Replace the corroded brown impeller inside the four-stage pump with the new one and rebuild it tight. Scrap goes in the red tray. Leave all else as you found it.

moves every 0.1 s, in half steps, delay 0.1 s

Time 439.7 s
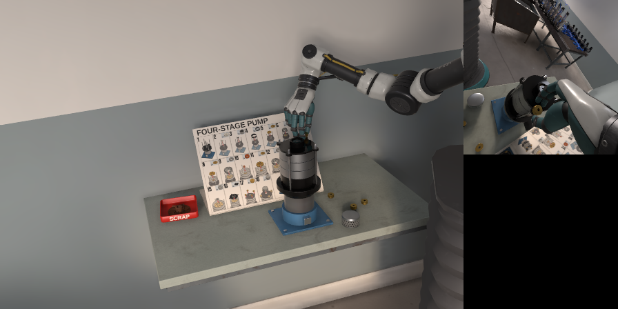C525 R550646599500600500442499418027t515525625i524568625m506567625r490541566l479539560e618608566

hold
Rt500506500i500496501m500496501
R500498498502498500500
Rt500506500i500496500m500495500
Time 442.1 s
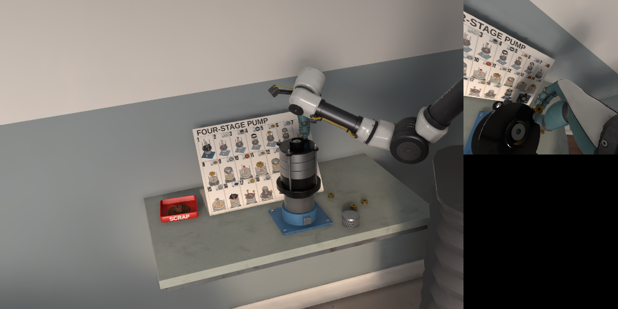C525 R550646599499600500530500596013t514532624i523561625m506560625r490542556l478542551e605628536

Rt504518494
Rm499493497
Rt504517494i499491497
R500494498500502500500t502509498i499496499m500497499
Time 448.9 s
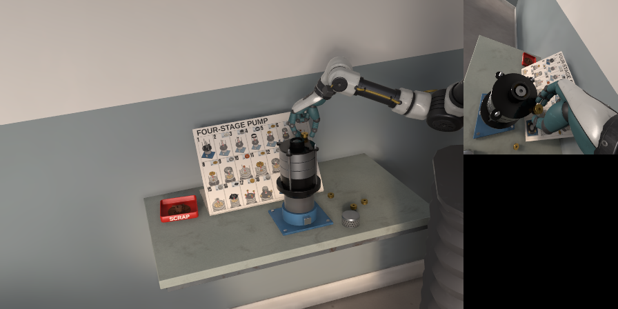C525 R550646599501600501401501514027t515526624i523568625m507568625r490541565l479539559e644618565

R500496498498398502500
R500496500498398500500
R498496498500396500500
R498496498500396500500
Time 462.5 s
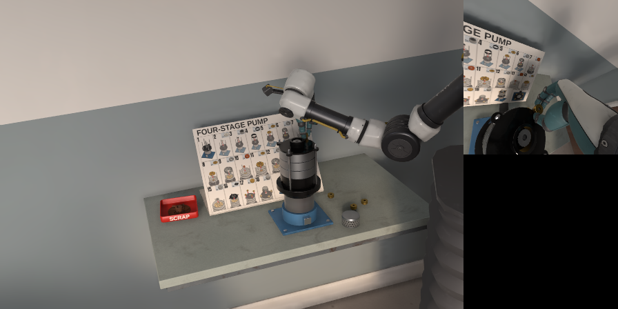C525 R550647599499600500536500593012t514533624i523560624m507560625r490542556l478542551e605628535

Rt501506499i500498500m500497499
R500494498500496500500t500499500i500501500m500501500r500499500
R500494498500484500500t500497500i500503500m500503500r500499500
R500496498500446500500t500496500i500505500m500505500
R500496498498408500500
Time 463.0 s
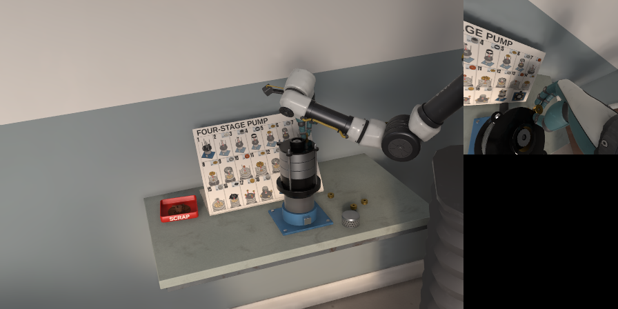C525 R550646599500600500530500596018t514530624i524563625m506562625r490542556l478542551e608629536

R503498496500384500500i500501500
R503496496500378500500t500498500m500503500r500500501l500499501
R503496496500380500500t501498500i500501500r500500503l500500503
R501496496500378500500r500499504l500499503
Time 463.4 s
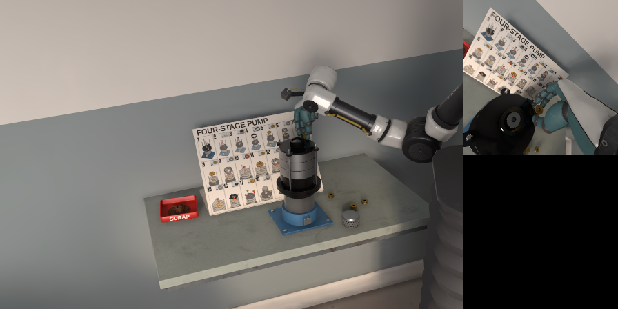C525 R550646599501600500456500590023t514527624i524565625m506567626r490541557l478541551e628632546

R501496496500380502500i500502501r500499507l501498506
R501496496498384502500i500502501l501499503
R501496496498390502500r500500504l500500503
R499496496498394502500r500500502l500500502
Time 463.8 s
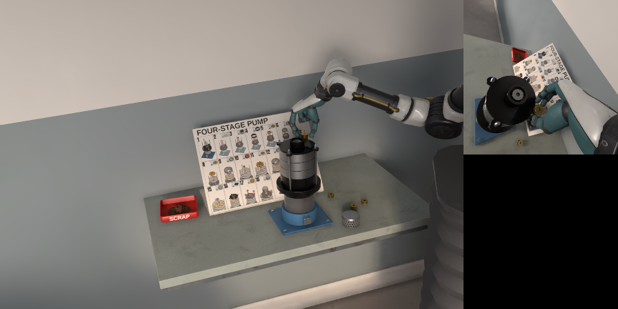C525 R550646599501600500405501531026t515526624i524567626m506568626r490540564l479540557e644620563

R498496498498400502500r500500502
R498496500498400500500
R500496500500398500500l501500501
R500496498500396502500
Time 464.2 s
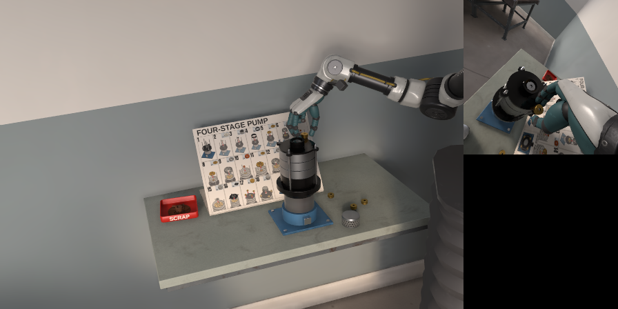C525 R550646599501600500407501463027t515526624i524568626m506568626r490540566l478539559e634614568

R500496498500398502500
R499496496498428500500
R499494494500464500500
hold
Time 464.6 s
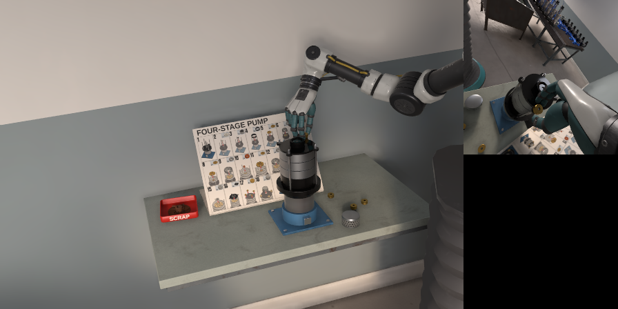C525 R549646599500600499442499419026t515526624i524568626m506567625r490540566l479539559e617608566

R507496497
hold
Rt500504500i500494500m500495500
hold
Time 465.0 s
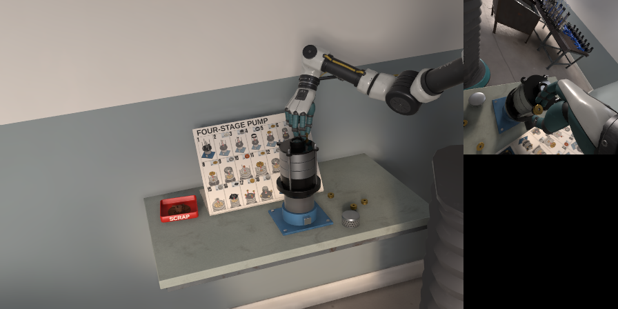C525 R550646599500600500443500418026t515526624i524568626m506567625r490540566l479539559e617608566

Ri500494500m500495500
Rt500504501i500496500m500496500
R503496496500504500500t500499500i500498500m500499500
R503496496500512500500t501508498i499495498m500496498r500500499
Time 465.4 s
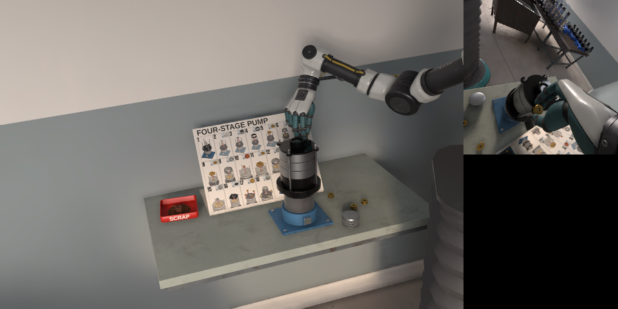C525 R550646599500600500443500418017t515529625i524561626m506561626r490540566l479539559e618609566

R502498498500532500500t502518494i498491496m500493496r500500497l500500497
R502496498500566500500t503524491i498488495m499490495
R502496498500594500500r500500497
R503494496500602500500t503523492i498487496m499489496r500500497l500500498
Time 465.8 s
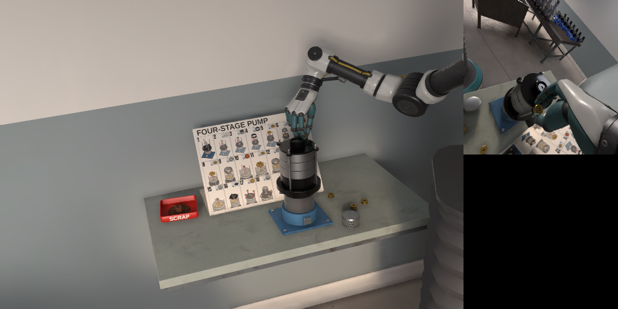C525 R550647599501600500421500439013t514532624i524560625m506560624r490540563l479540557e631613568

R501494496500602500500l501501498
R499494496502602500500i497486495r500500497l501501498
R499496496502604500500t504521492m500489495r500500497l500501498
R499496496502606502500t504519493i497488496m500490496l500500498
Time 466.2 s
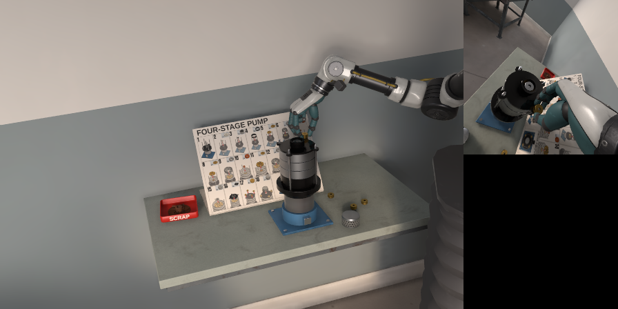C525 R550646599501600500400501503012t514532624i525560625m506559625r491540560l479540554e644619565

R501496496500610502500t504518494i497489496m500492496r499501497l500500498
R501496496500614500500t504517494i497490496l500501498
R500496498500618498500t503516495m500493497
R499496496500622498500r500501499
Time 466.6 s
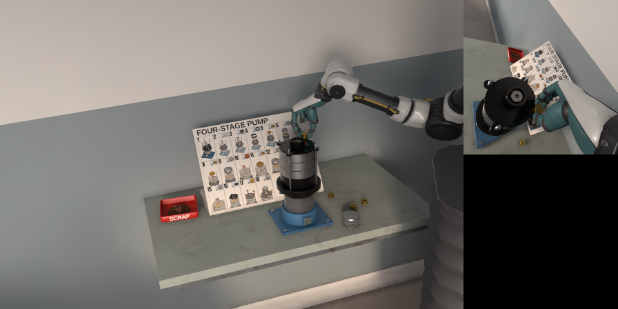C525 R550646599499600500428500569013t515532624i524561625m506559625r490541557l479541552e633631550

R499496496500622498500t503518493i498489496m499492496
R501496496500620498500t503520493i499488496r500501499
R501496496498620498500t504521493m499491496r500501499
R501494496500600498500t504523492i498487496m500491496
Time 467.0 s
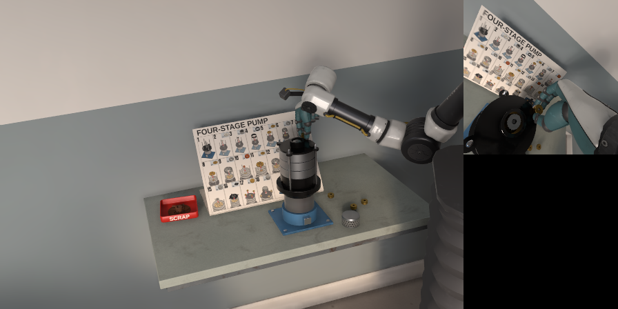C525 R550647599499600500501500600013t514532624i524560625m506559624r490542556l478542551e612631537

R501494496501560496500t504523491i497487495r500501499
R501494496
Rt504521492i497488495
Rt504520493i498488496
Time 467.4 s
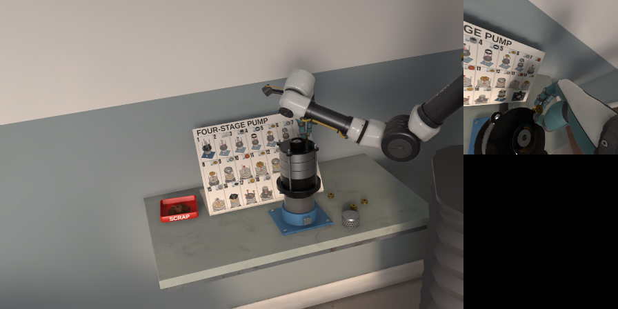C525 R550646599500600500536500593012t514532624i524560625m506559625r490543556l478542551e605628535

Rm500492496
Ri498488496
Rt504519494i497489496m499492497
Rt504518494m499493497
Rt504517494
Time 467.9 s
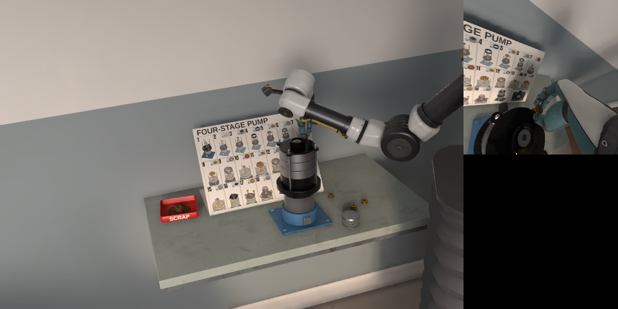C525 R550646599500600500536500593013t514532624i524560626m506559625r490543556l478542551e605628535

R501494496t504516494i498490496
hold
Rt504518494i498488496m500492497
Rt503516495i498490497m500493497
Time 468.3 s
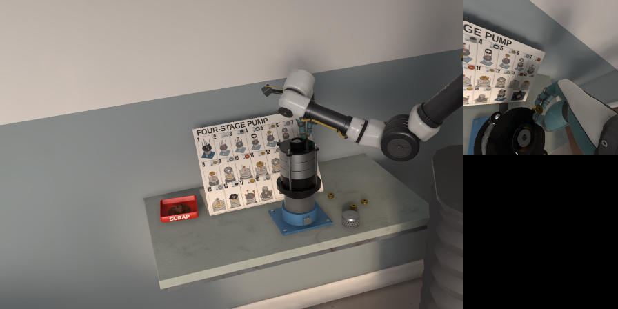C525 R550646599501600500536500593013t515532624i524560625m506559625r490543556l478542551e604628535

Rt501506499i499496499m500497499
Rt500499500i500501500m500501500
Rt500497500i500503500m500503500
Rt500495500i500505500m500505500
Rt500492500i500509500m500510500r500499502l500499503
Rt501495500i500507499m500508500r500498506
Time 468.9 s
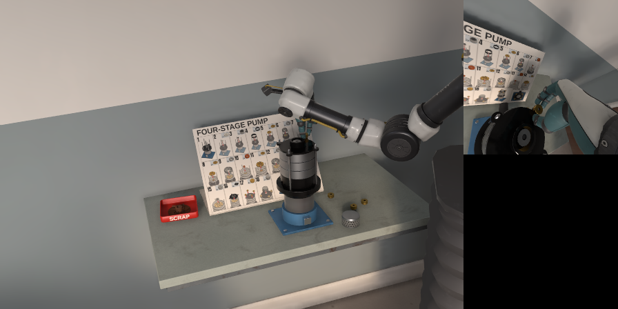C525 R550646598500600500536500593024t514527624i524566626m506565625r490543556l478541552e604627535

Rm500505500r500499505l501498506
Ri500501500r500499503l501499504
Rr500498503l500500503
R500492498i500499500r500498503l500500502
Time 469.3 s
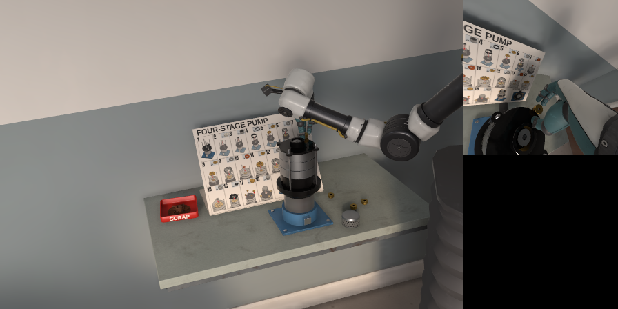C525 R550646598500600500536500593032t515524624i524571625m506570625r490540562l479540557e604627535

R500478498i500499500r500499503
R503462496500498502500
R515440497500486502500r500500502l500500501
R533430498500472500500r500501501
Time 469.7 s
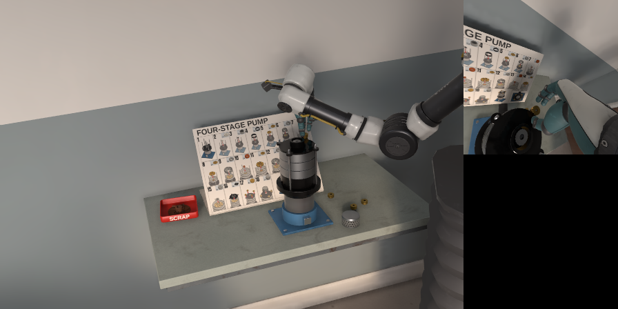C525 R550640598500600500533500594031t515524624i524570625m506570625r490539565l479540559e604627537

R573452502500458500500r500501501
R606486502500452500500r500501501l500499501
R612516501500452500500
R596528500500458500500
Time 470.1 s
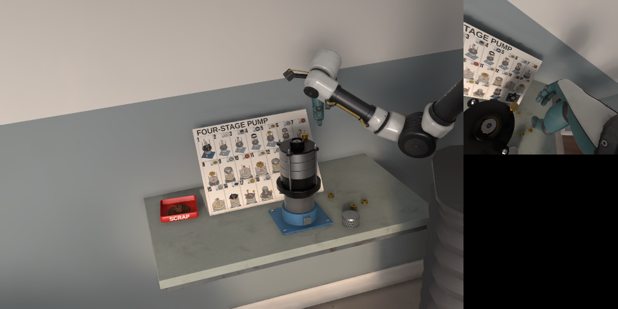C525 R567636599500600500504500600031t515524624i524570625m506570625r490540566l478539560e629631547

R578536499500462500500
R562548498500462500500
R548560495500462500500
R542572496498462500500
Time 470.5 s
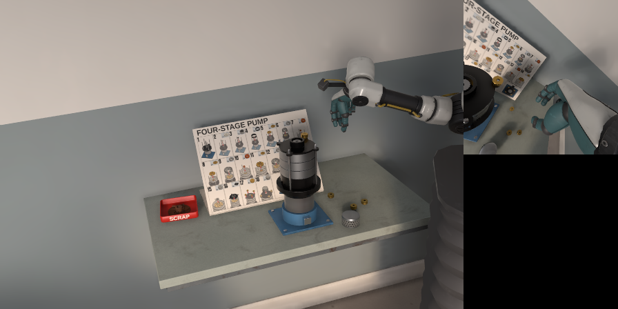C525 R581646600500600501478499598031t515524624i524570625m506570625r490540566l478539560e663619562

R537590497498458500500
R535608499498454500500
R535624499500452500500
R535628501500450502500
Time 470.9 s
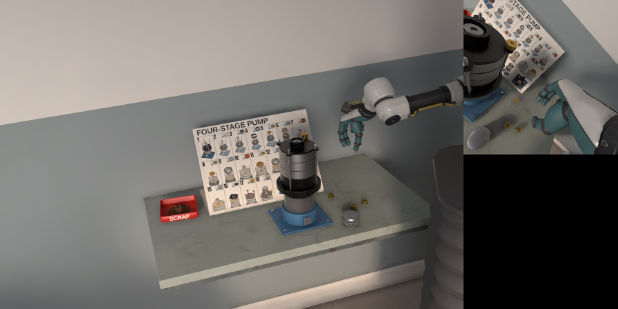C525 R588666599501600500450501587031t515524624i524570625m506570625r490540566l478539560e680605567

R536628501500450502500
R536624503502450500500
R535618501502452500500
R531608500502458500500
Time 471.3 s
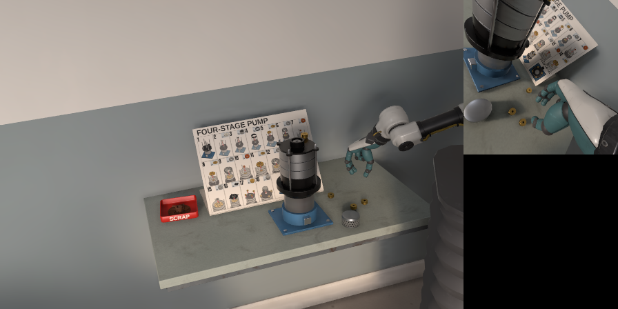C525 R595690599501600500424501565031t515524624i524570625m506570625r490540566l478539560e685615556

R522586500500468502500
R510560500500482502500
R504532499502490500500
R500512498
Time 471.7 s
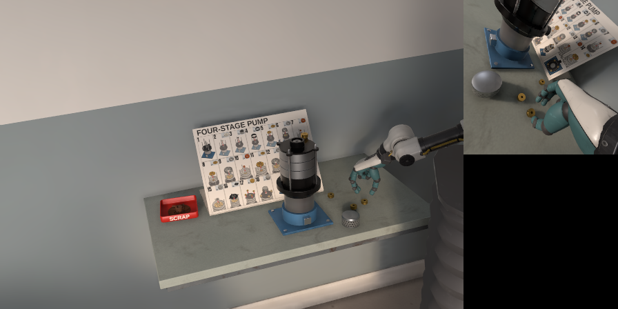C525 R599704599500600500415500552031t515524624i524570625m506570625r490540566l478539560e682622550

hold
hold
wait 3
R496498501
hold
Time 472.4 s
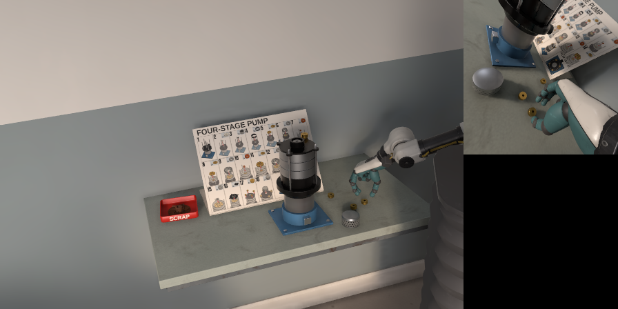C525 R599704600500600500414500552031t515524624i524570625m506570625r490540566l478539560e682622550

hold
hold
R500514498
R500532498498502500500
R500540498
